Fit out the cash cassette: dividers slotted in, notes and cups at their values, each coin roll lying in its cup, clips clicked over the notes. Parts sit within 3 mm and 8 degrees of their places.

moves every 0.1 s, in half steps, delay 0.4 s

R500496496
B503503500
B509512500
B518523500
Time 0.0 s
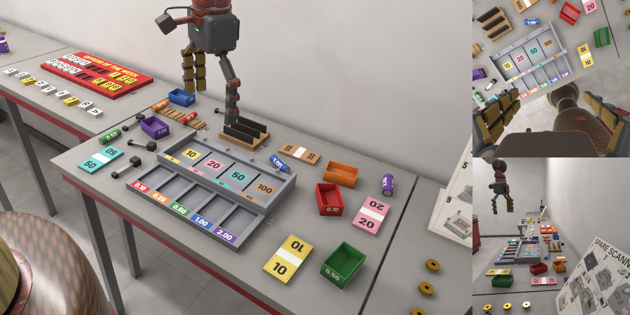C536 R490583403500600499550500414132e436452336

B526533500
R499502510 B532541500
B535545500
B535545500
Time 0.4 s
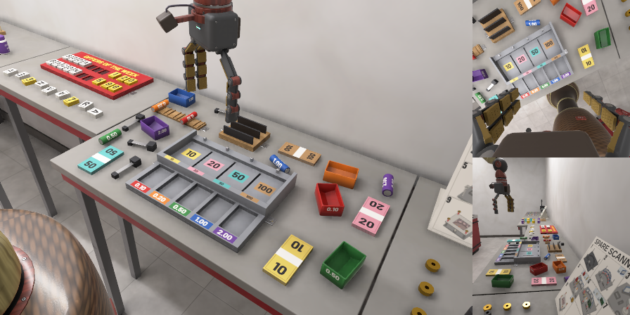C536 R490582405500600500550500414132e436452339

B533542500
B528536500
B521527500
B512516500
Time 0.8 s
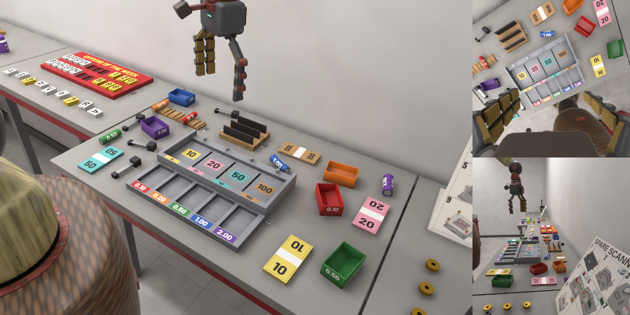C536 R494583430499600499550499414132e440452360

hold
hold
hold
hold
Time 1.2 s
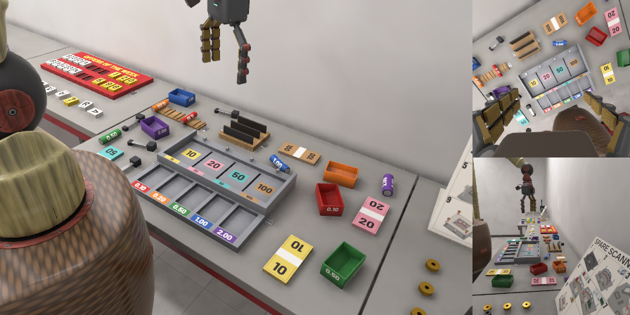C536 R495583447500600499550499414132e441452378

hold
hold
hold
hold
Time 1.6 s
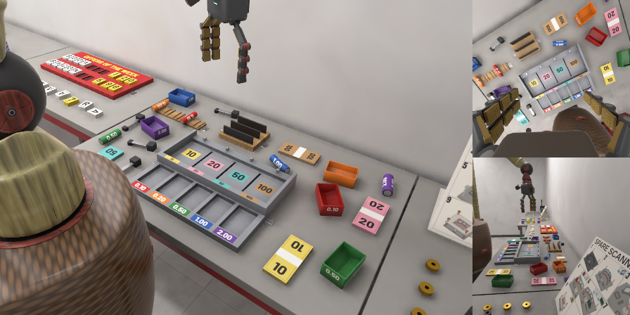C536 R495582446500600500550500414132e441452380

hold
hold
hold
R500504498
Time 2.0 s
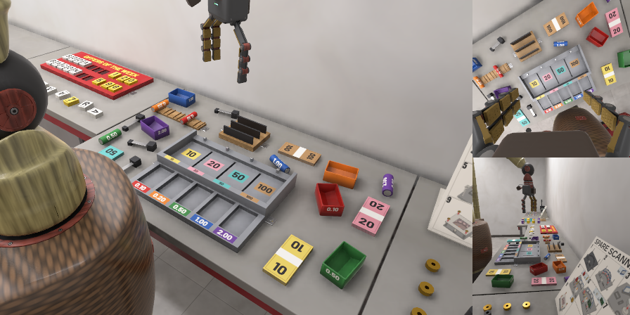C536 R496583447500600499550499414132e442452381

R500514498e504520506
R498526496e502534504
R498538496e504544504
R500544496e507546508
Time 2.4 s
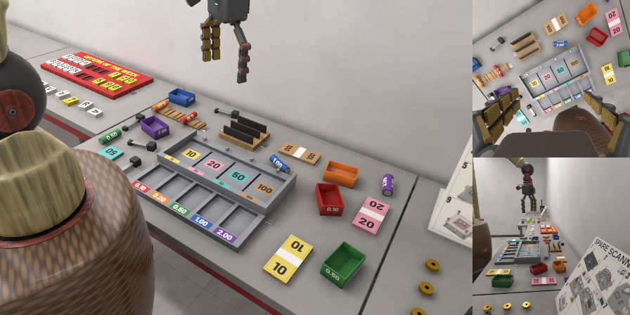C536 R496583447500600499550500414132e442452380

R500550496e509548509
R500544498e507546508
R500538498e504544506
R498536496e502544504
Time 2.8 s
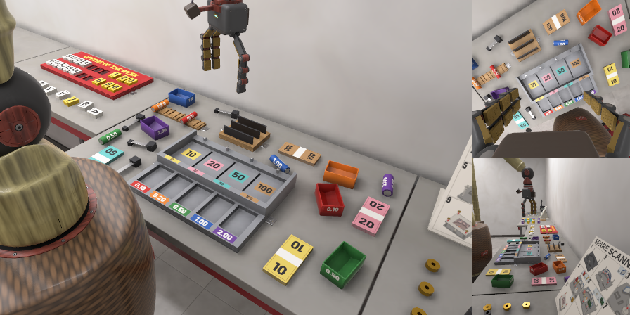C536 R495589447500600499550500414132e442458381

R498538496e504544504
R500538496e504544506
R500538498e505544508
R500538498e504544506
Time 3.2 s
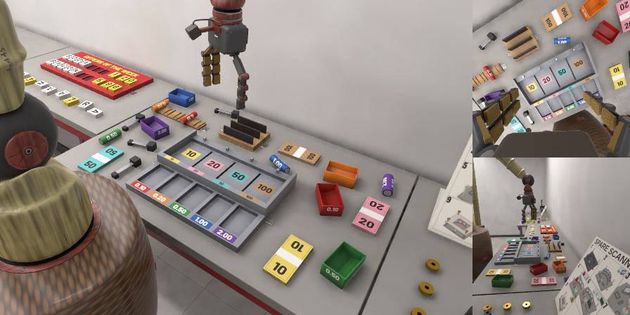C536 R496600447500600499550499414132e443467381

R498536498e504544506
R500536496e504542504
R500536496e504542504
R500536496e504542506
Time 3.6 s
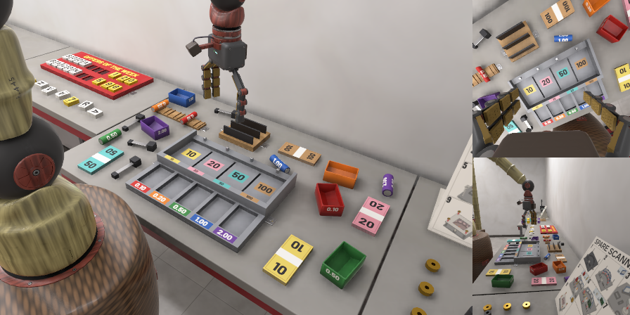C536 R495609447500600499550499414132e442476381

R498534498e504542506
R498528498e502540502
R500516498e500530500
R500502496
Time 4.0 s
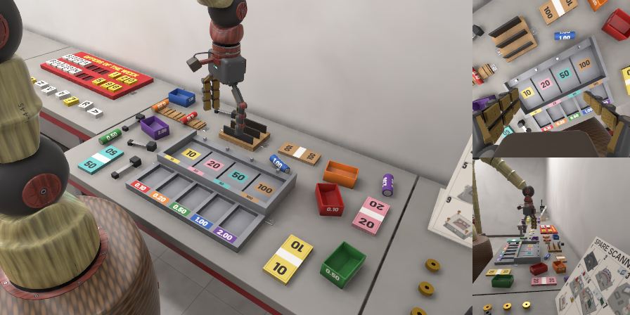C536 R496618447500600499550500414132e442485381

hold
hold
hold
hold
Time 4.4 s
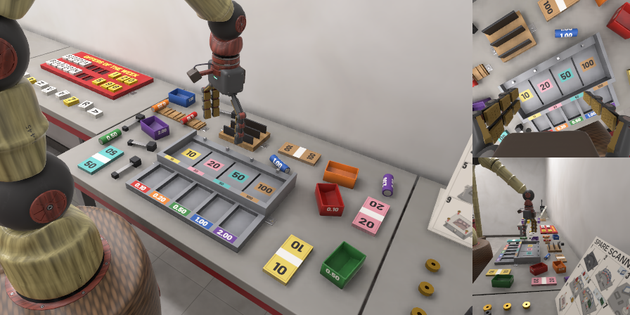C536 R495623447500600499550499414132e442492381

R503498510500510500460
R506500526500524500460
R514502551500544500460
R519504573502562500500
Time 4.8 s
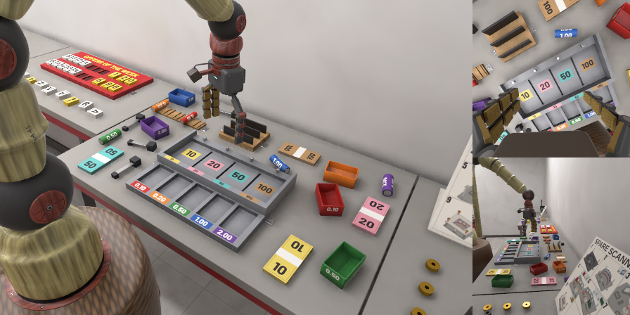C536 R495623447500600499550500414132e442492380

R525506588502576500500
R525506594502582500460
R525510596502584500460
R525518590504580498460
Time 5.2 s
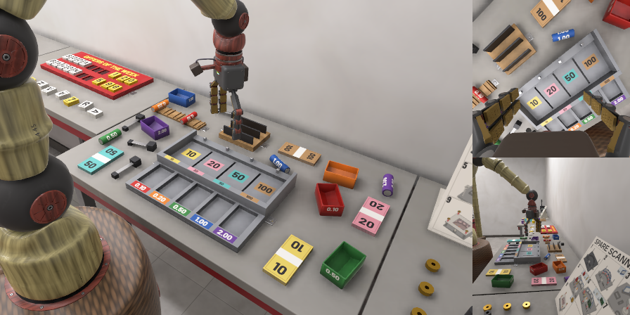C536 R498624455500600499528499404132e444494385

R519540571504564498460
R512556547502544500460
R506554524502524500460
R502536506504508498460
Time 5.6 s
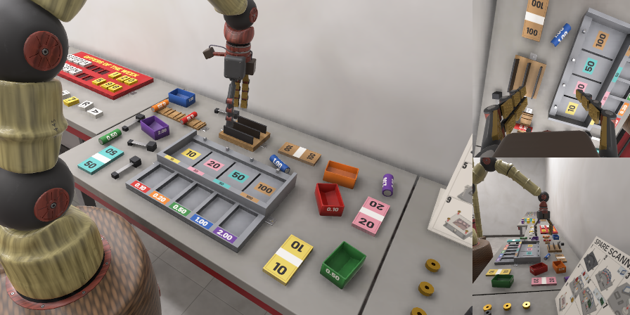C536 R503626476499600499468499405104e452501400

R500514496504500498460
R498502494502500500460
R500498498500500500467
hold
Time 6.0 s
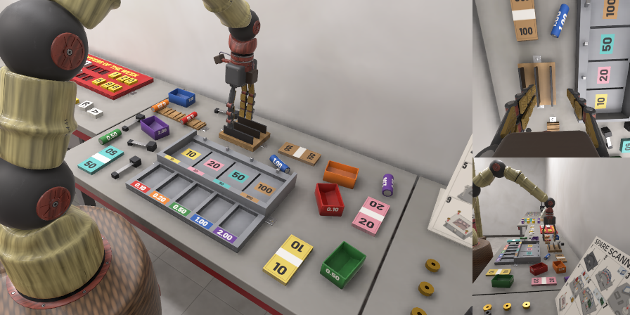C536 R506637486500600499443499418067e457510411

hold
hold
R500506496
R500518494
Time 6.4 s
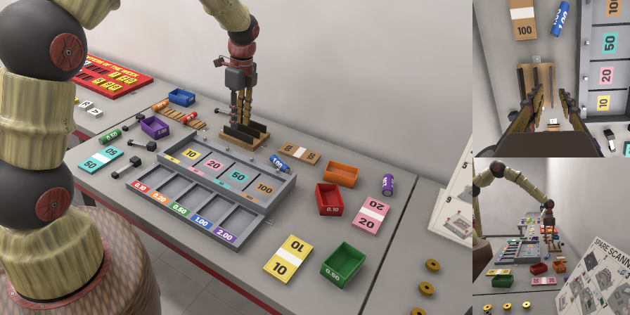C536 R506639485500600500442500418035e458511411

R502536494
R502542496502500500480
R500536498
R500520498
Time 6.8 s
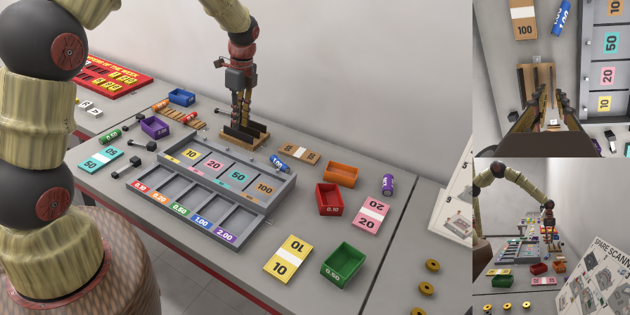C536 R506640485500600500443500418020e458511412

R500506496
hold
hold
hold
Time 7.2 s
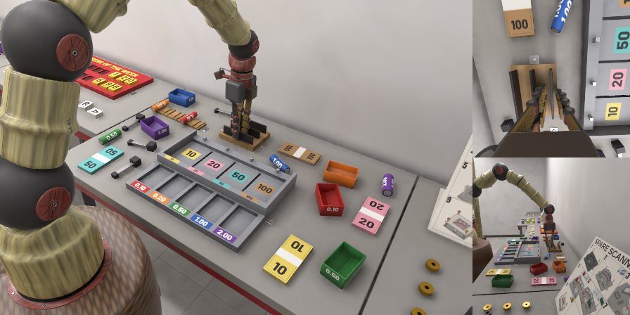C536 R506649485500600500443500418019e460515414

hold
hold
hold
hold
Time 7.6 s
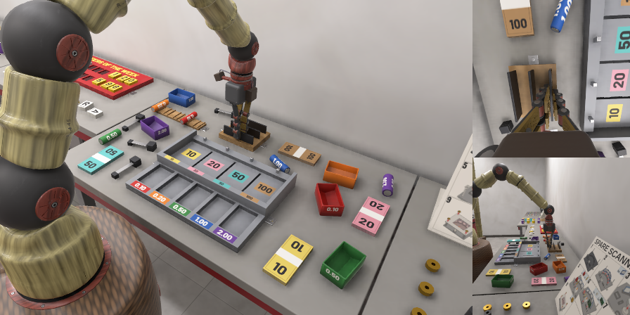C536 R507649485500600500443500418005e460515415

R498492498
hold
R500494496500500500500
R500496496
hold
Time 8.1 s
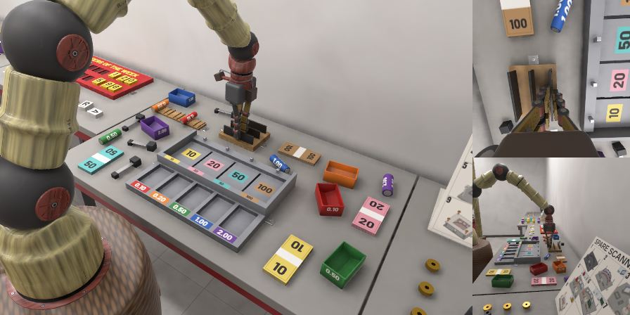C536 R507649485500600500443500418004e460515415

R498494498
R498482498
R500464496
R500432496
R495408492500494500500
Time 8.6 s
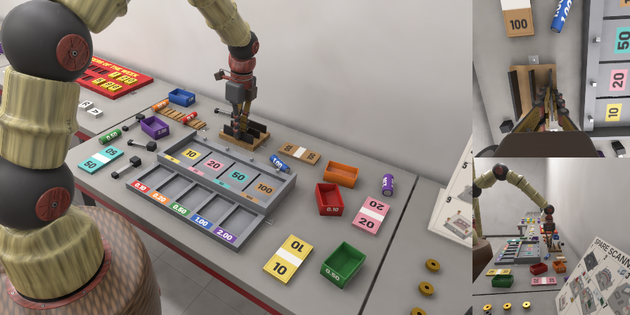C536 R507649485500600500443500418004e460515414

R478412476500468498500
R458438453498436498500
R445468436498414496500
R441488432498404496500
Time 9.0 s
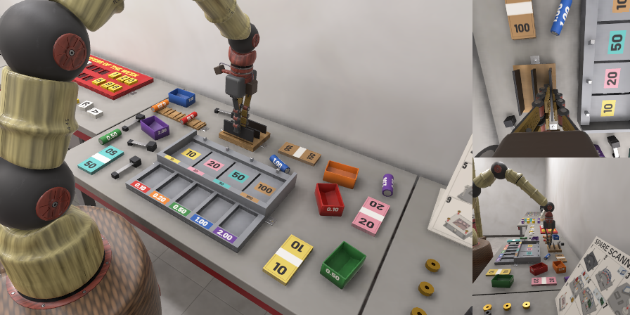C536 R506642485500600500443500418004e458512412

R439500428498400496500
R439502430498400496500
R439500430500400496500
R441504432500402498500
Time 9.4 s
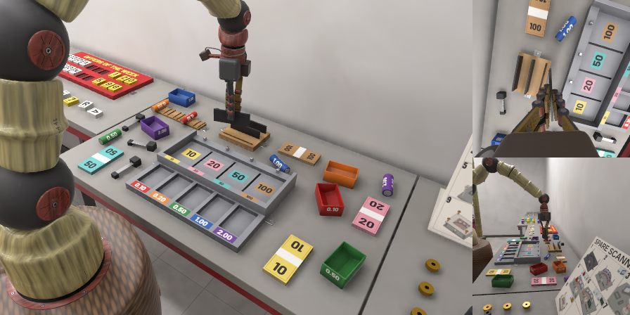C536 R499628477502600501480501402004e450502401

R454528445500422498500
R469558462500448500500
R485564483500474500500
R496548494
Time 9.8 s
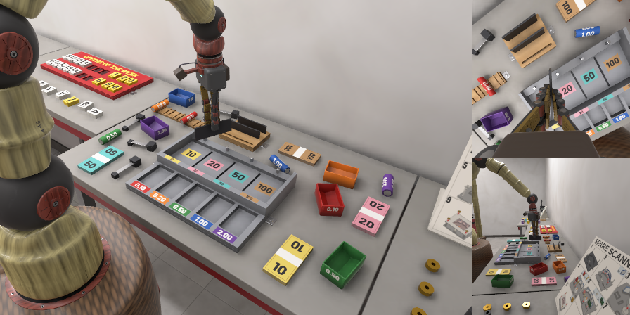C536 R486629462505600503551500414004e440495388

R498522496
R498504494500500500500
hold
hold
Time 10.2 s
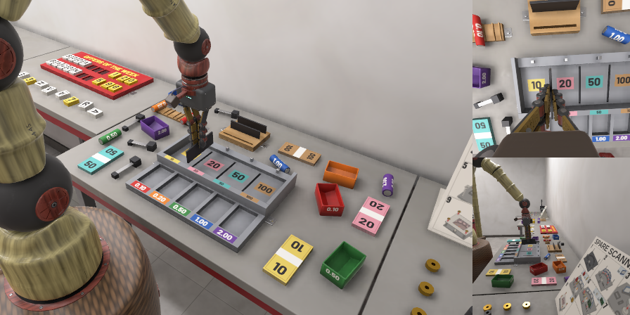C536 R479639454504600505582500443004e439496386

R502500500
R502504500502500500500
R500506498
R498506496
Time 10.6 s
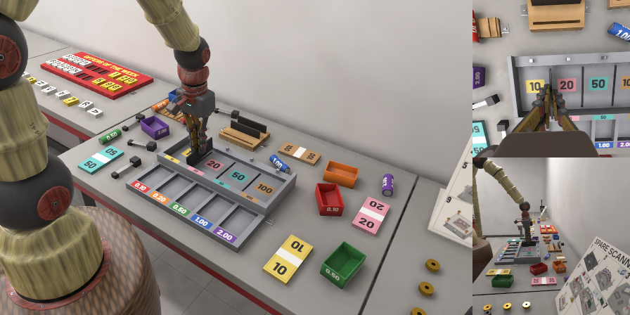C536 R479642454504600505582500443004e440497388

R498506496500500502500
R498504494498500502500
R498502496496500502500
R500504498494500504500
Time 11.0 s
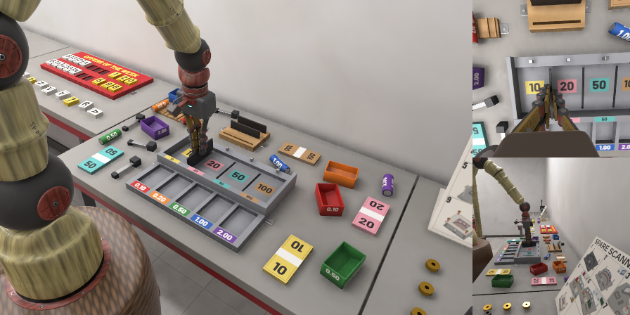C536 R479644454504600505582500443004e440497388

R502508500492500505500
R502510500494500504500
R500506500
hold
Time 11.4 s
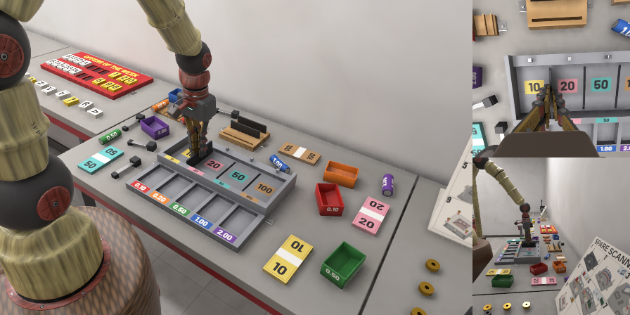C536 R479645454503600504582500443004e441498390

hold
R500500498500500500512
hold
hold
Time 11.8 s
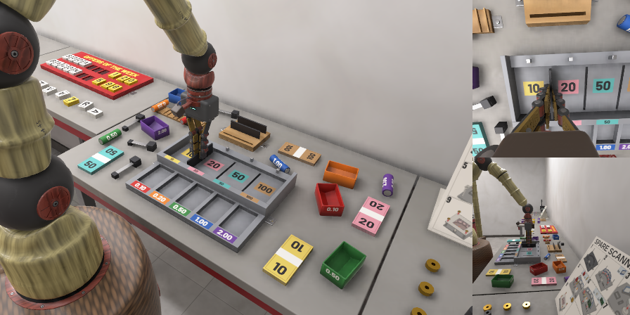C536 R479647454499600499582500443004e444500393

hold
R500498498
hold
hold
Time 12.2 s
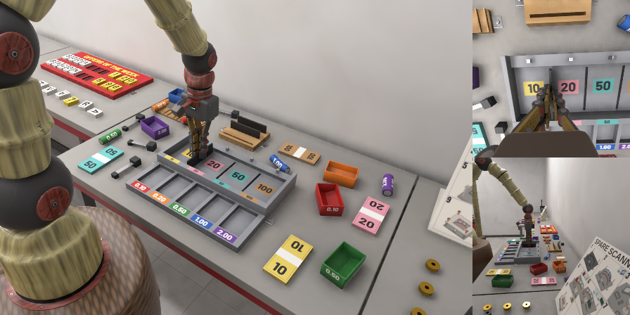C536 R479647454499600499582500443004e444500394

hold
hold
R500478498
R502456500502502498503
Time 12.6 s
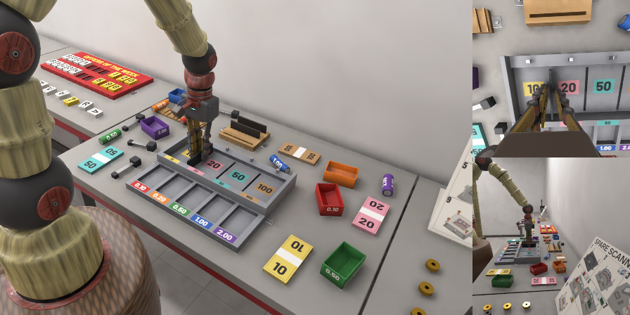C536 R479647454499600499582500443018e444500394

R509426509502512498503
R520414523500528500503
R548436559500556500503
R573476587500584500500
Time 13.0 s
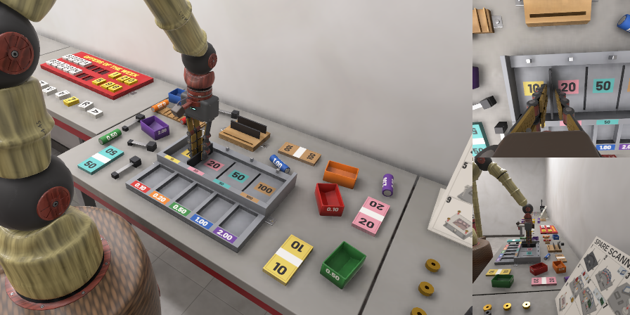C536 R479646454499600499582500443018e443499393

R586500604500598502500
R586502604500600502500
R584498600502602500500
R582498598502600498500
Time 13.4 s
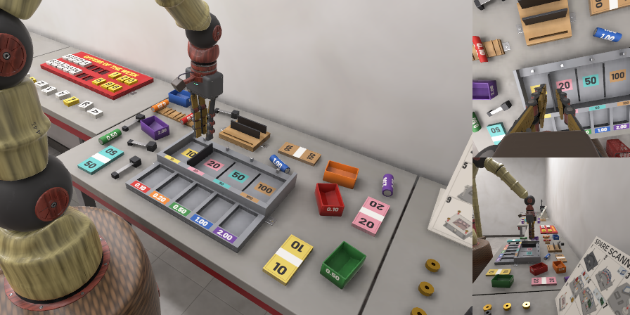C536 R484631460500600500568500427021e442496390

R577504595502596498500
R570514585502586498500
R546526557502556498500
R520532525504526498500
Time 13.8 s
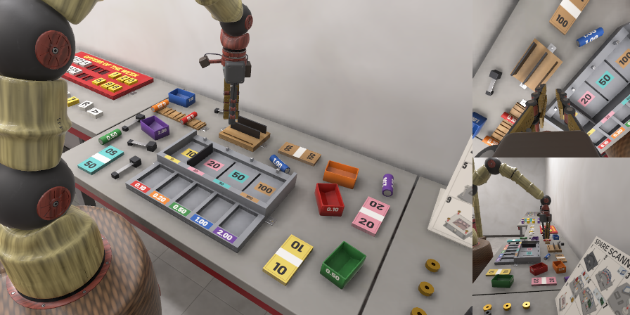C536 R503632483499600499502499400021e454507407

R504520504504508498500
hold
hold
R498500498500500500500
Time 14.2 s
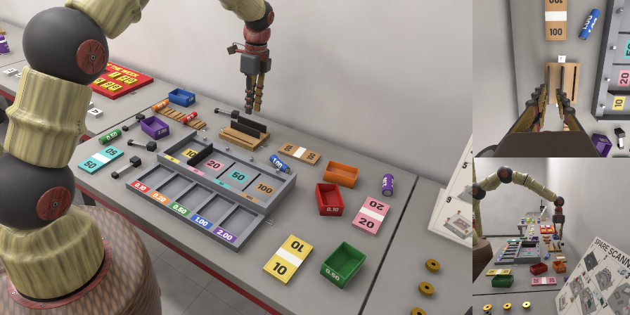C536 R517635501499600498446498416021e464520421

hold
R500500498
R500506496
R502518494
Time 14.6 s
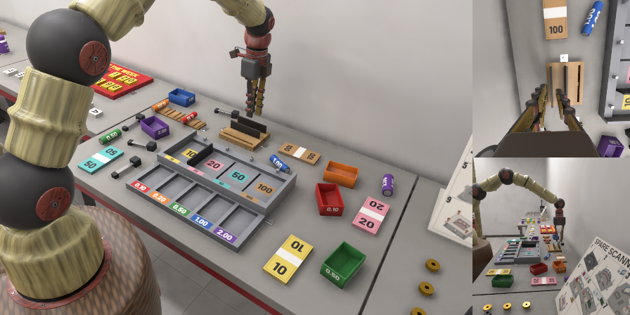C536 R518638501500600500443500418021e465521422

R502536494
R500546496500500500479
R500538498
R500520498
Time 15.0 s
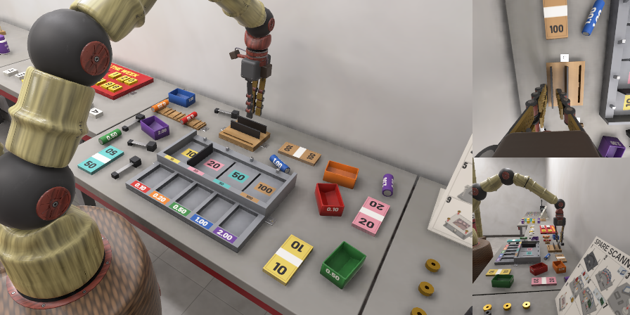C536 R518639502500600500443500418021e465522422

R500504496
hold
R498496496
hold
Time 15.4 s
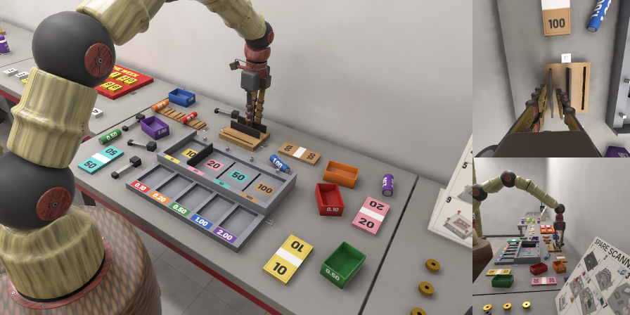C536 R518648501500600499443499418021e467526425

hold
hold
hold
R500484498
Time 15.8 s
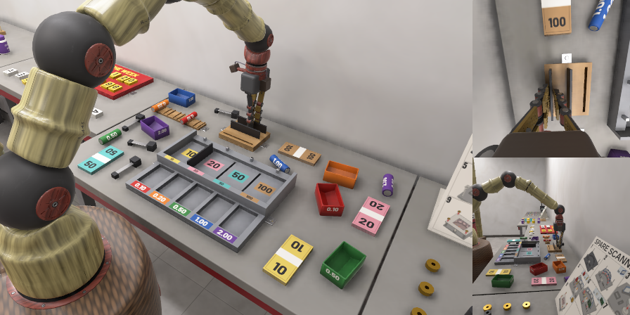C536 R518649501500600500443500418005e467526425

R500464498
R500434498
R497414492502496500500
R488412467500478500500
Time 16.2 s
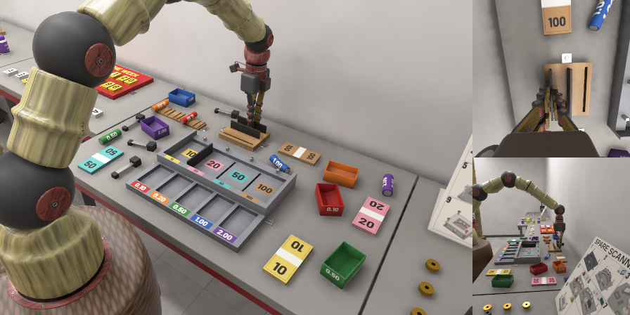C536 R518649501500600499443500418004e467526425

R477428436498454498500
R467460406498434498500
R462486389498420496500
R459500383498414496500
